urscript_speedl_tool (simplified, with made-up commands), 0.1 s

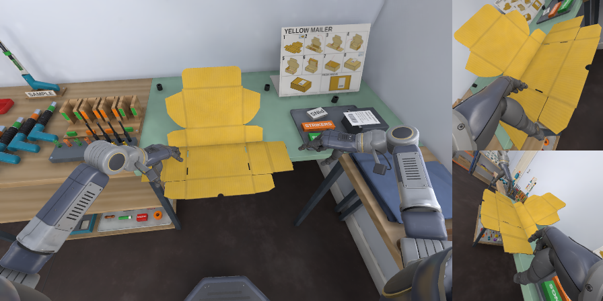R 300 564 427, -35 92 16, -84 -38 39, 54, tips 15 0 125, 15 95 126, 6 43 75, -10 40 66, -21 39 59. L -191 577 373, 6 100 2, -51 4 -86, 96, tips 15 13 123, 21 -103 125, 4 -106 125, -13 -107 122, -28 -102 103. Base. Camera 1399, 0 78 62, 100 0 0

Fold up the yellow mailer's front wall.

right: speedl(in_tool([0.231, 0.134, 0.047, -0.11, -0.06, 0.20]), a=5)
right: rq_move(146)
right: set_thumb([0.001, 0.034, -0.047])
right: set_index([0.000, -0.035, -0.061])
right: set_middle([0.000, 0.000, 0.000])
right: set_ring([0.000, 0.000, 0.000])
right: set_little([0.000, 0.000, 0.000])
left: speedl(in_tool([-0.025, -0.100, -0.006, 0.01, -0.12, 1.16]), a=5)
left: rq_move(0)
left: set_thumb([0.000, 0.000, 0.000])
left: set_index([0.000, 0.000, 0.000])
left: set_middle([0.000, 0.000, 0.000])
left: set_ring([0.000, 0.000, 0.000])
left: set_little([0.000, 0.000, 0.000])
set_base([0.000, 0.000, 0.00])
